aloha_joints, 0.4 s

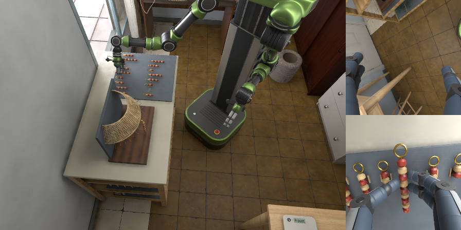R joints 43 29 70 40 -92 101, 548 -558 41, 0 0 -100, -76 -65 0, 10, tips 0 -14 144, 12 14 146, -12 13 146. L joints 8 -34 135 0 -108 0, 300 251 22, 52 7 -85, -84 -11 -53, 126, tips 0 75 145, 12 -74 147, -12 -74 146. Torso joints 595. Base. Camera 1078 499 1340, -36 -36 -86, -71 71 0
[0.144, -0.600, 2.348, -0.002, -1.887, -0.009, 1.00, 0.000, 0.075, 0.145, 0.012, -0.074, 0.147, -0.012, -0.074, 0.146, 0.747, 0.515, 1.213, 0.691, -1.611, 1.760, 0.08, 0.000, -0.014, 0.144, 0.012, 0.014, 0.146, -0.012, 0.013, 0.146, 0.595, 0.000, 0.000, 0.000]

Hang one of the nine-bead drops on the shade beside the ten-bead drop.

[0.144, -0.600, 2.348, -0.002, -1.887, -0.008, 1.00, 0.000, 0.075, 0.145, 0.012, -0.074, 0.147, -0.012, -0.074, 0.146, 0.747, 0.517, 1.237, 0.692, -1.631, 1.776, 0.00, 0.000, -0.011, 0.143, 0.012, 0.010, 0.145, -0.012, 0.010, 0.145, 0.595, 0.000, 0.000, 0.000]
